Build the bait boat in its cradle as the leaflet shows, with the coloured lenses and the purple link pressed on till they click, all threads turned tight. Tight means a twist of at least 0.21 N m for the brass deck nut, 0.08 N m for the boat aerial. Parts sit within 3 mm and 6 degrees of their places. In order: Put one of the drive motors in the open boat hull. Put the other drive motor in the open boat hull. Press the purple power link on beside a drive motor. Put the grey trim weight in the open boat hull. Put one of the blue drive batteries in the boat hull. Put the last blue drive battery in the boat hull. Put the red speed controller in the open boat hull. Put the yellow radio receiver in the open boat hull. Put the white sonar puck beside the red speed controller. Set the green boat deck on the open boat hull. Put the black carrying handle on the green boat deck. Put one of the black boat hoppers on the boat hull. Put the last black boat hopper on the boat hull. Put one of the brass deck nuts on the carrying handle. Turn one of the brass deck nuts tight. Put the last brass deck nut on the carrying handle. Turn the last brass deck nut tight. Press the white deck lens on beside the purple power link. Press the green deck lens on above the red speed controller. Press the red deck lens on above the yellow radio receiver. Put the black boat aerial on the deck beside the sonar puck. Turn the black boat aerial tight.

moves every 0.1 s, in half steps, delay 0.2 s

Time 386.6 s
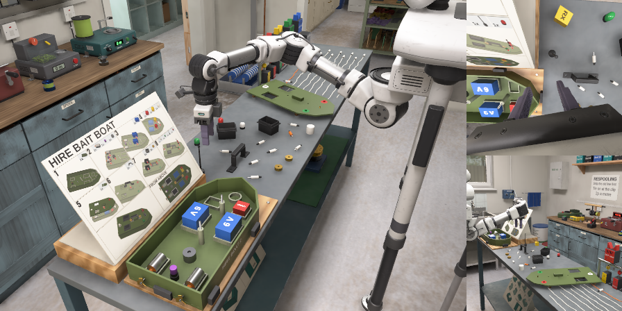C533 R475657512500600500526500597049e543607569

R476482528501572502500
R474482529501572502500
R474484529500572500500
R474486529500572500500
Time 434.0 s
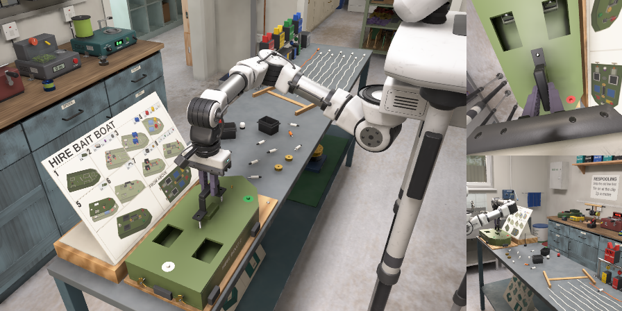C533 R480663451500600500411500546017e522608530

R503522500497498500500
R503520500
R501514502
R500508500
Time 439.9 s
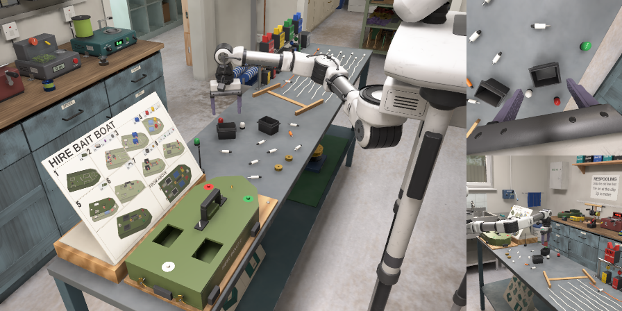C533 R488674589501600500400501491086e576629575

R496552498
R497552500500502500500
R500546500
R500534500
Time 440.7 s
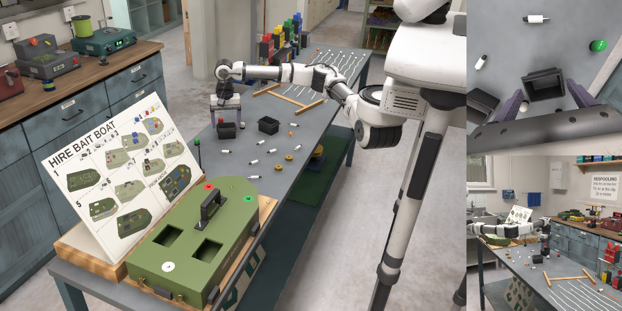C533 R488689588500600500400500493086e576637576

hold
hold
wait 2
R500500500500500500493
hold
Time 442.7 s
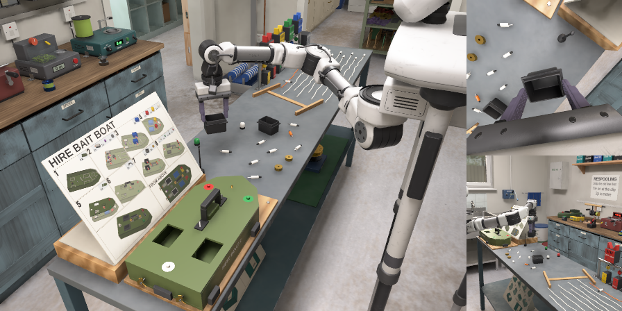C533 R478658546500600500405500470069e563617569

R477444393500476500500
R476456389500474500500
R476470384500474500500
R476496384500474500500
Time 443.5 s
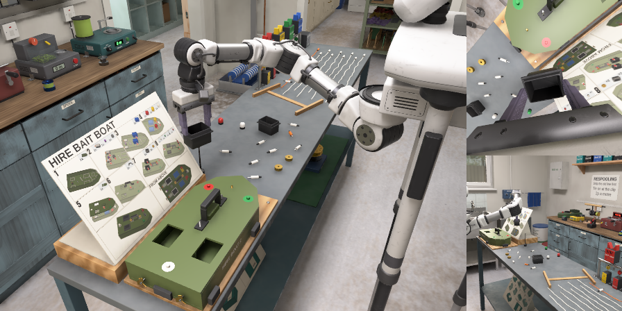C533 R468644497500600500422500437069e538608549

R476536384498476501500
R477536386498476501500
R477536383500478500500
R477538383500480500500
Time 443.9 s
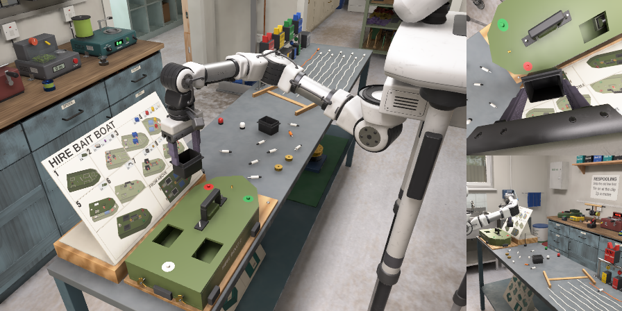C533 R462652472500600500436500423069e524612535

R477536386501482502500
R478534395498484501500
R481532405498488501500
R487532431498492501500
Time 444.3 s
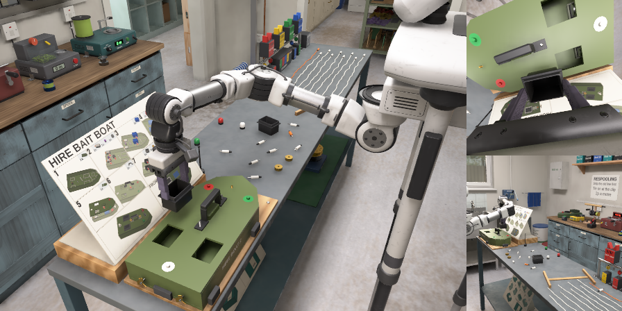C533 R457660447500600501448501414069e513616515

R491528457
R496518481500498500500
hold
R500500500
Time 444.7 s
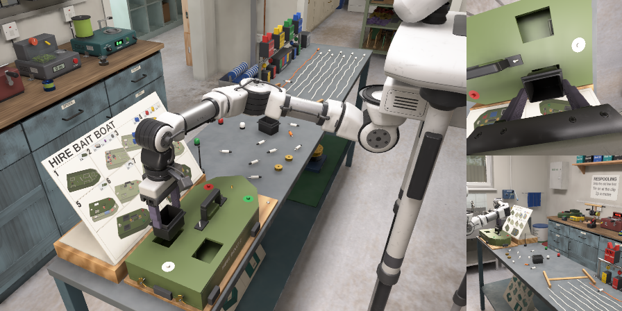C533 R454666431500600500454500411069e509620501

hold
hold
R497504500
R497508500
R499510498498500501500
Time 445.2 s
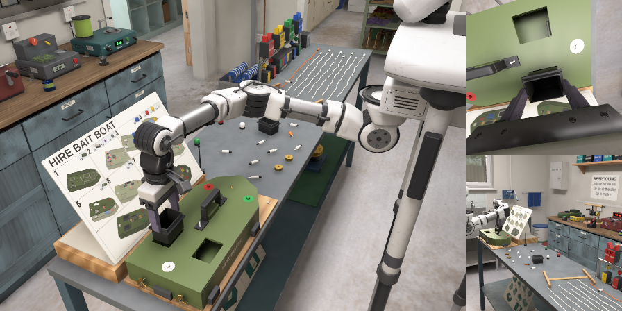C533 R453667431500600500455500411069e509620500

R500510500
R500508500
hold
hold
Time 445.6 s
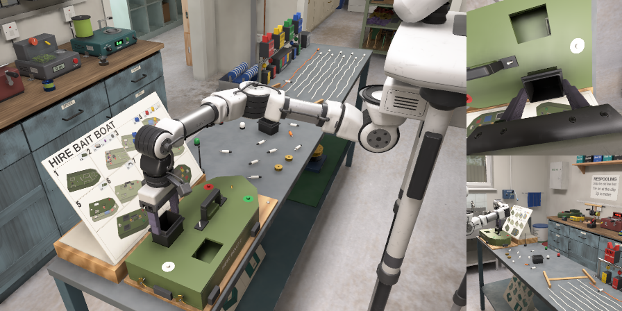C533 R453669431500600499455499411069e509621501

hold
R500514500
R500530500
R500538500
R500534500
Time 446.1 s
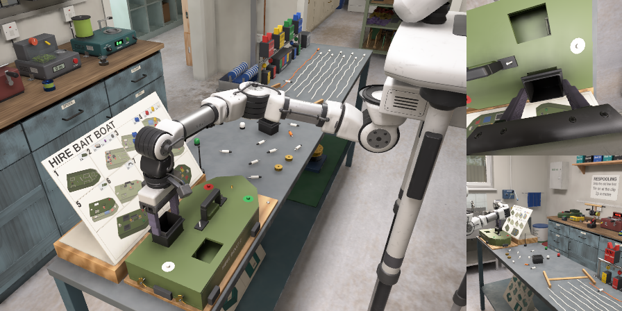C533 R453671430500600499455499411069e509622501

R500522500
R500512500
hold
hold
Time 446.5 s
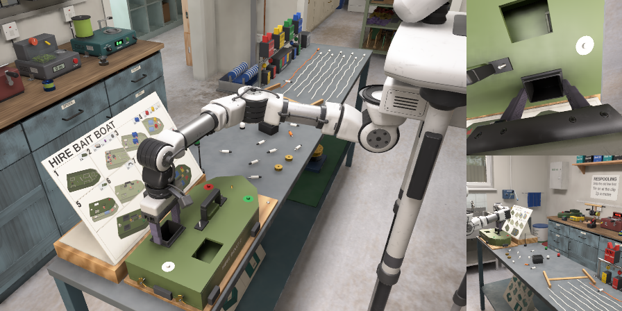C533 R453678431500600499454499411069e508625501

R500500500500500500510
R500500500500500500509
hold
hold
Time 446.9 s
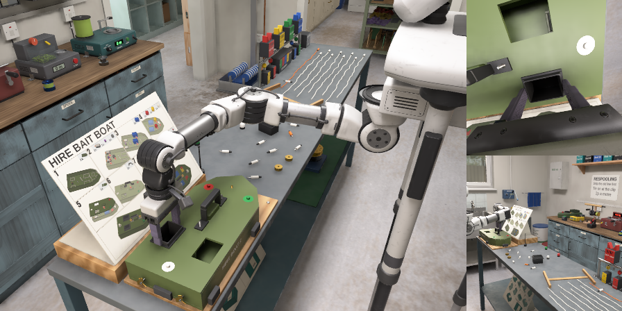C533 R453678431500600499454499411069e508625501

hold
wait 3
R500480500
R502462506
R514464529500506500500
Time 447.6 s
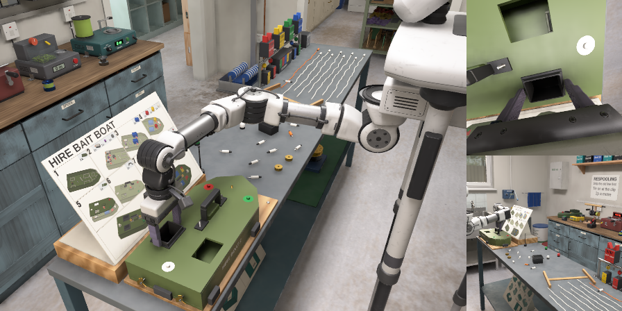C533 R453678431500600499454499411078e508625501

R527480562500512500500
R537492589500518500500
R546498605500524500500
R551500611500530500500
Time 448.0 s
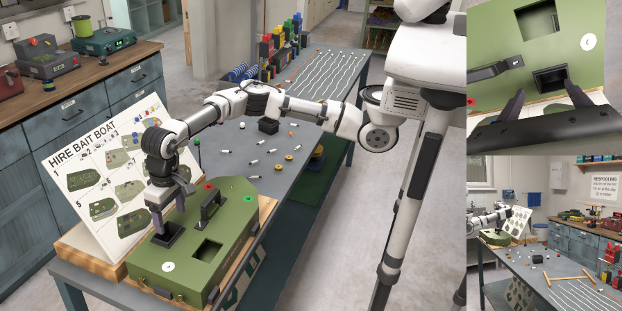C533 R456672437499600499451499413078e510622509

R552500613500532500508
R549500612500534497500
R549500612500536497500
R549502612500540500500
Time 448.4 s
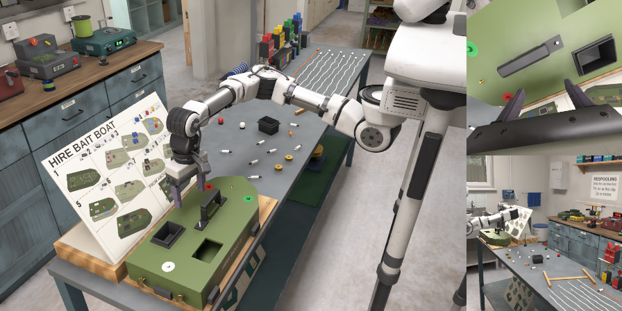C533 R467672460499600500434499425078e520620533

R552502613500542500500
R552502613500542497500
R549502612500542497500
R549502612500544500500
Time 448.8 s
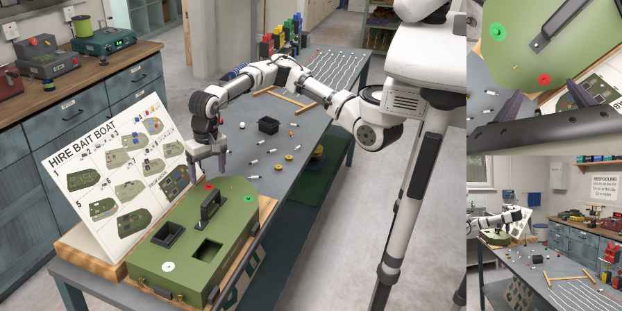C533 R478672484499600500415499447086e537618553

R549500612500544500500
R549500612500544500500
R550502610500544497500
R551502611500544497500
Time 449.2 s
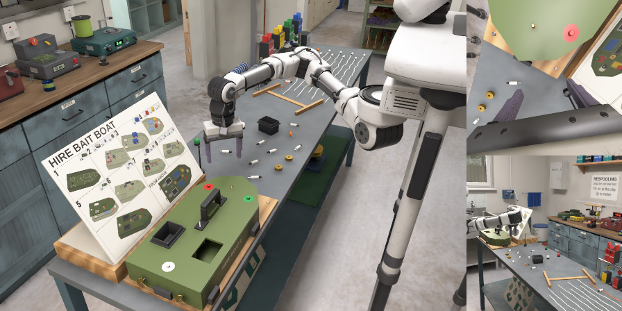C533 R489673509499600500403499477086e558618567

R549502612502544499500
R551502611500544500500
R551502611500542500500
R549502612502540499500
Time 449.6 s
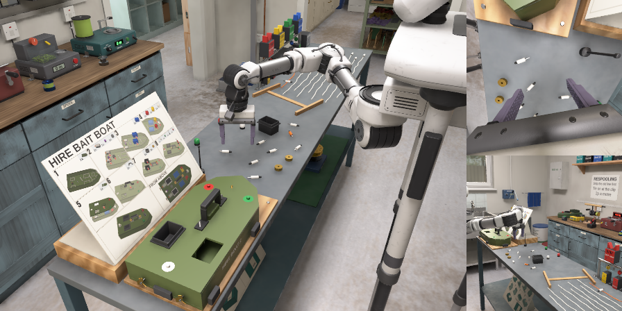C533 R500673533500600500401500510086e580618574

R549502612502540499500
R551504611500538500500
R551504611500536500500
R551502611502532499500
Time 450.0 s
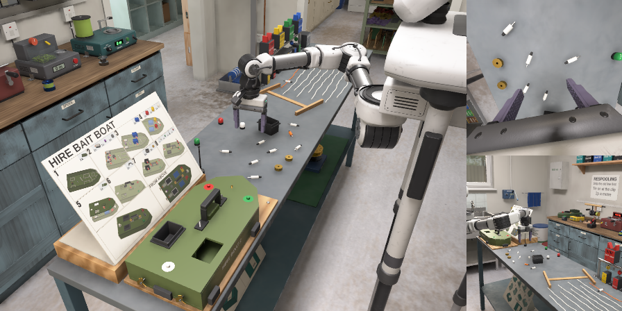C533 R511673557500600500408500540086e599619576

R550502610502530499500
R547502602500526500500
R541502591500520500500
R533502573502514499500
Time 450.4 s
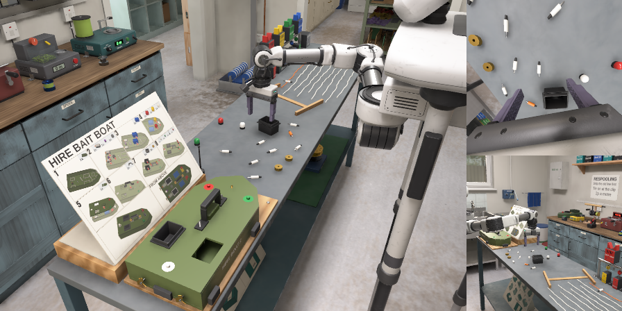C533 R522674581500600500421500562086e612620575

R522502551502508499500
R512500526502504499500
hold
R500500500
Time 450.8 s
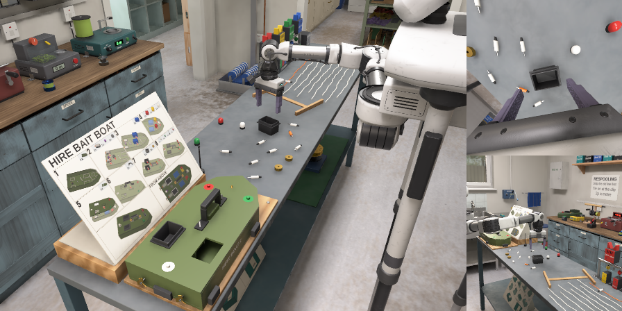C533 R530674597500600500429500570086e617621574

R499500498500500500500
R500504500
R500520500
R502540499
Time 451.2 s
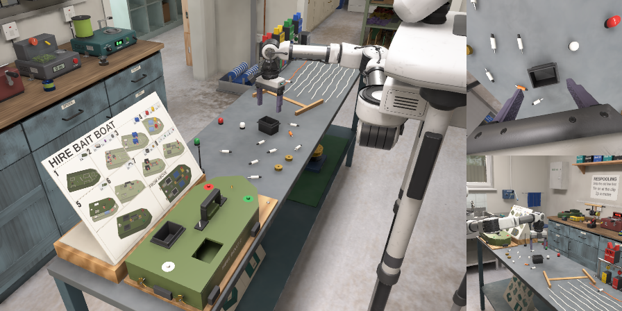C533 R530674598500600500430500571086e617621574

R502552499
R500552500
R500546500
R500536500
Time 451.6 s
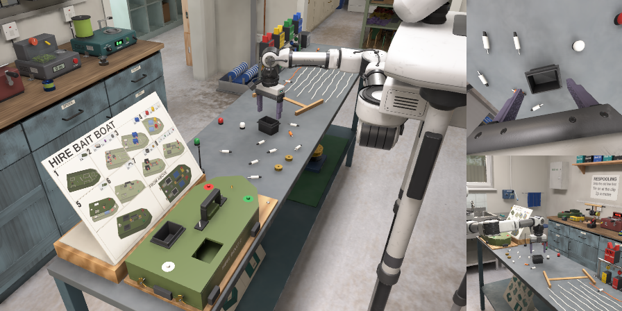C533 R531683598500600500430500571086e617624575

R500520500
hold
hold
R500500500500500500479
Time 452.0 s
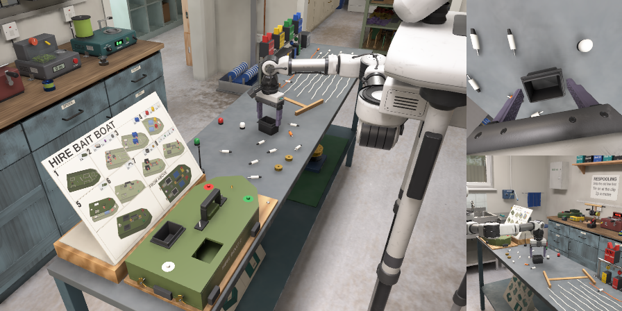C533 R531689598500600500430500571086e617628575

hold
hold
hold
hold
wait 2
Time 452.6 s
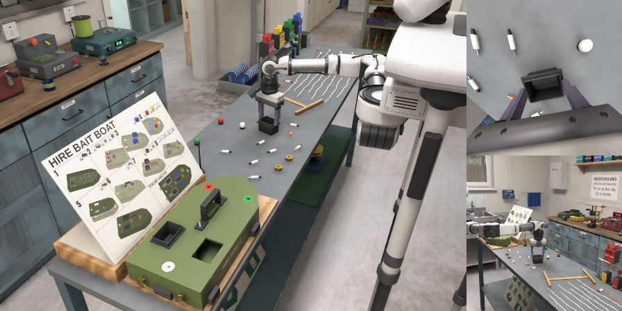C533 R531689598500600500430500571069e617628575

R500498500500500500494
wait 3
R500470500
R500442493
R488442457500506500500
R476458416500510500500
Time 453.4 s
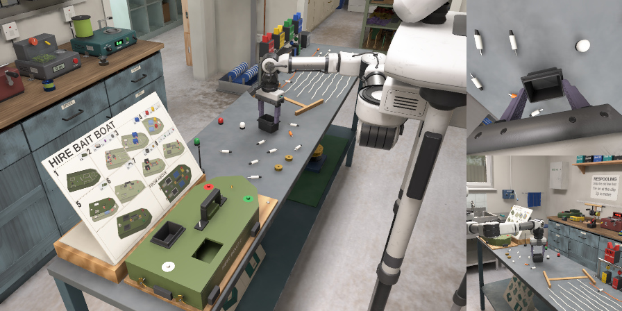C533 R530685598500600500430500571069e617627575

R469468392500514500500
R466470381500518500500
R467470379500520500500
R465470377498522501500
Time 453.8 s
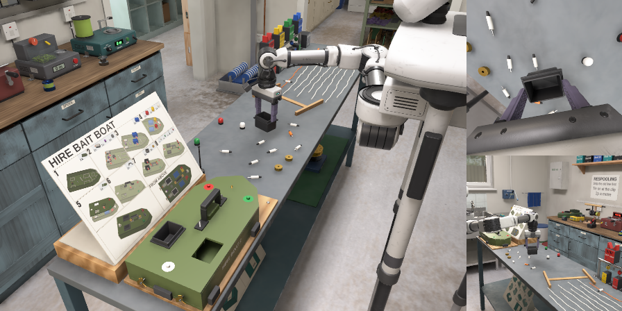C533 R525676579500600501436500577069e615620574

R465472377498524501500
R465470377498524501500
R467470379500526500500e431466493
R467470379500528500500e417492498
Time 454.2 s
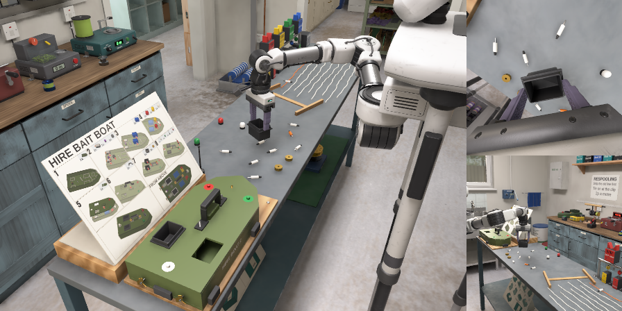C533 R518670553500600501450499586069e607612574

R465472377497530500500e412494494
R464472378498530501500e406494489
R464470378500530500500e397490481
R467472379500530500500e391494472
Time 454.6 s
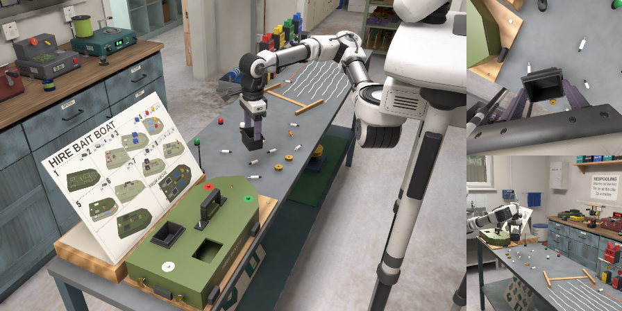C533 R510664526500600500469500595069e590608573

R467472379498530501500e391492462
R465472377498530501500e389496452
R465472377500530500500e389494442
R465472377500530500500e395484430
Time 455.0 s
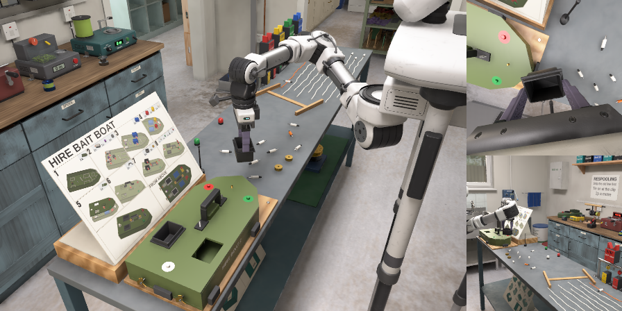C533 R502657500500600500491500600069e567606567

R467474379500530500500e398492423
R467480379498530501500e406492415
R464488375498528501500e409506408
R466494374500526500500e416506400
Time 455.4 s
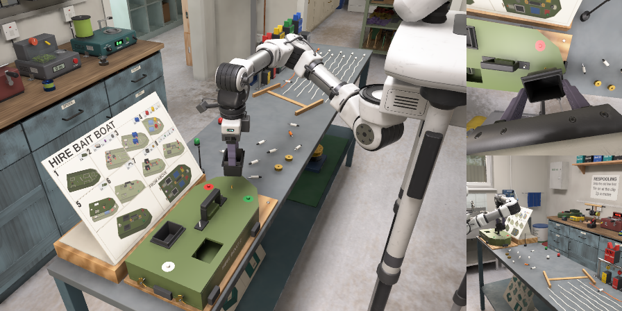C533 R495652473500600500513499599069e543604552

R466500374500524500500e427498392
R466502374500524503500e440492390
R467512379500522503500
R467526383498518501500
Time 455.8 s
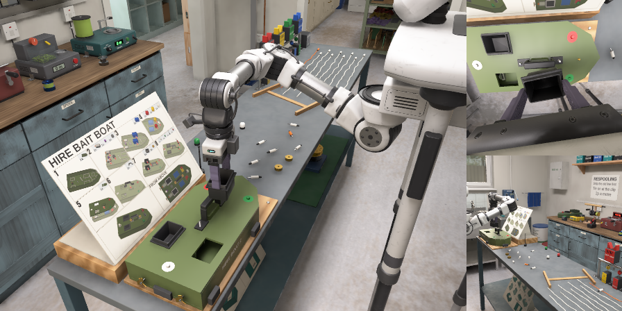C533 R487650446501600500532499595069e525604530

R472550399498514501500
R477570420500510503500
R484568450
R490552473500502500500
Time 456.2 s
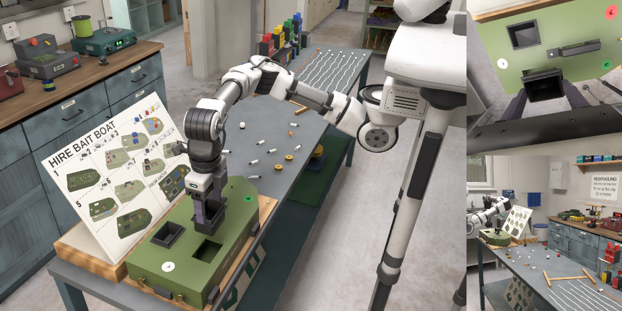C533 R481658423500600500544500590069e515605508

R496528491
R499510498
hold
hold
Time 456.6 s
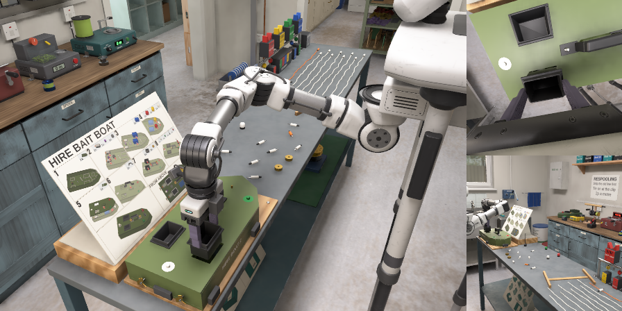C533 R479667417500600500545500589069e511610500

hold
R501506502498500501500
R504512502497500502500
R502514503
R501512502
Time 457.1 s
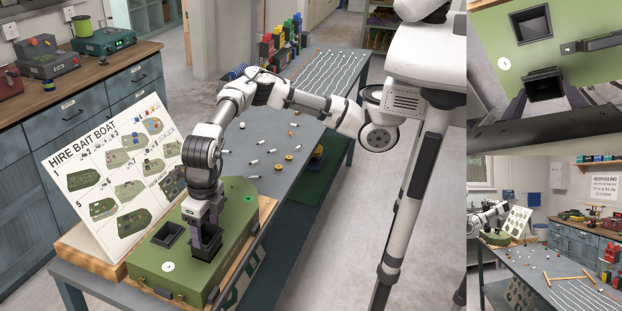C533 R479668417500600500545501589069e511611501

hold
R500504500
hold
hold
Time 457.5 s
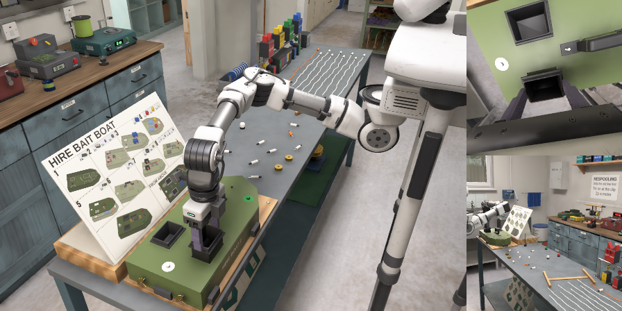C533 R479670417499600499545501589069e511612502

hold
R499514498
R499528498
R500536500
R500534500
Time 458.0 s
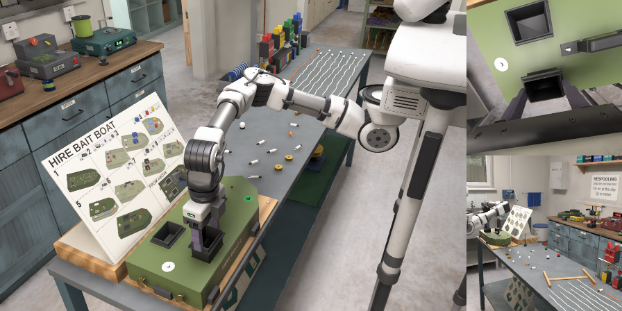C533 R479671417499600499545501589069e511612502

R501524502
R500512500
hold
hold
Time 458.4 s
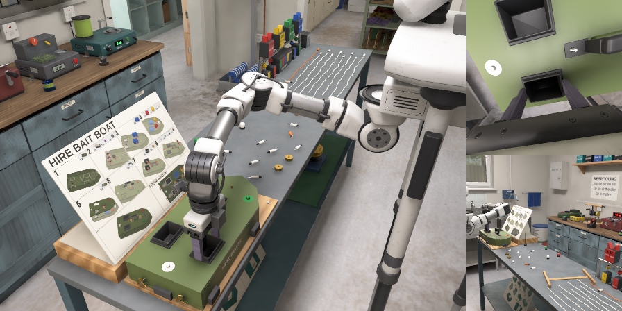C533 R479678417499600499545501589069e510615502

R500500500500500500510
R500500500500502500509
hold
hold
hold
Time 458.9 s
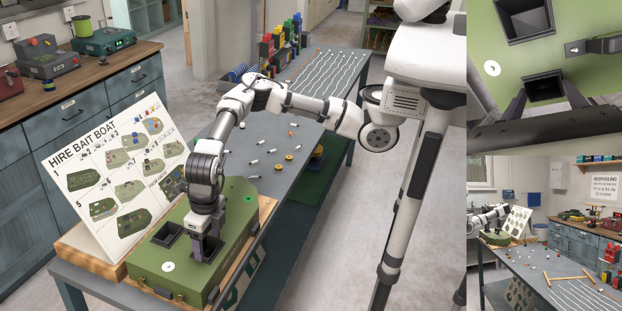C533 R479679417499600499546501589076e510616502

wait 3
R500480500
R504462505500498500500
R515464528500496500500
R529480558500494500500
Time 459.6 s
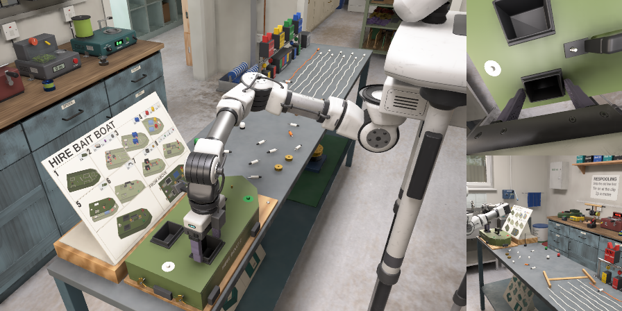C533 R479677417499600499546501589078e510615502

R539490585500490500500
R548498601500488500500
R555502606500486500500e544502609
R555504606500482497461
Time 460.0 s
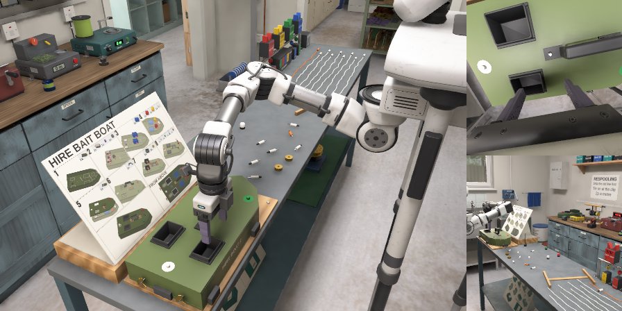C533 R485672429499600499542502591078e514611514

R553506607500480497500
R554506609502480499500
R554504609500480500500
R554504609500478500500e586520596
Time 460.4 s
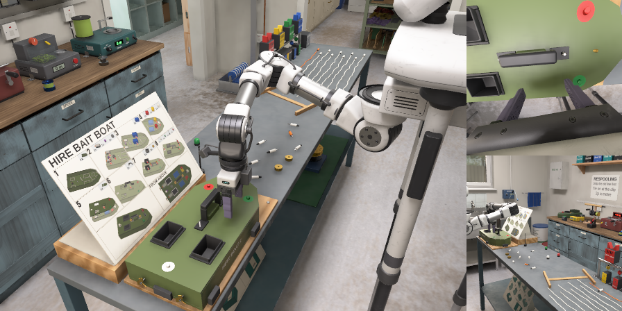C533 R497673451499600499530501595077e526611537

R554506609500478497500e593526591
R553508607500478497500e601528582
R553512607502476499500e612528577
R554514609502476499500e621534568
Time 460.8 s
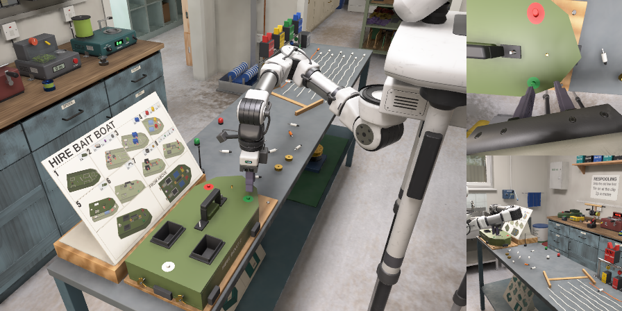C533 R509674475499600499515501599039e545615558

R553516607502478499500e627538559
R553516607500480500500e633540544
R553516607502480499500e639540535
R555518606502482499500
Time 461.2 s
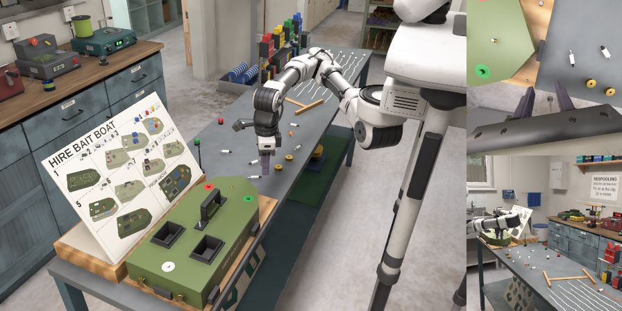C533 R521677498500600499497501600039e571622573

R555518606502482499500
R553518605502484499500
R549516598500486500500
R542514588500488500500
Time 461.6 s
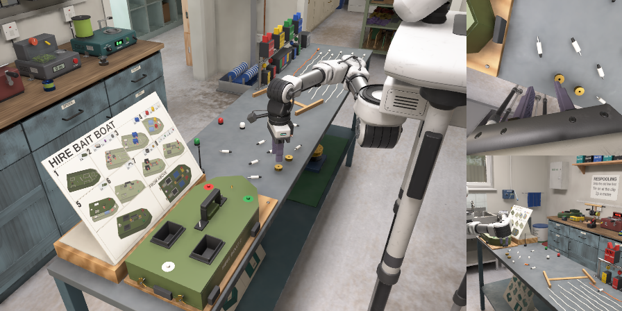C533 R533681521500600499483500599039e602631578

R533510570502492499500
R525508548502496499500e546516489
R512504523
R503502508
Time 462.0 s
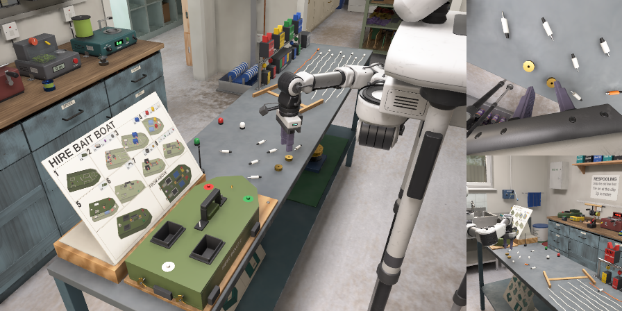C533 R542684540500600499475501597039e625636574

hold
hold
R507520503500498500500
R512540503
